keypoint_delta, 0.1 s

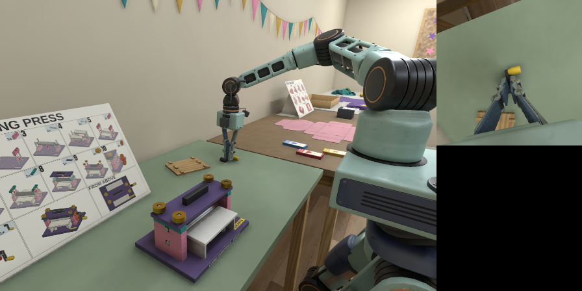R 54 377 972, 0 100 0, 80 0 -60, 7. Base. Camera 1203, 1 33 95, 100 -3 0

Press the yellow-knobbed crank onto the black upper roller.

R500500500505500496494500504 B500500500
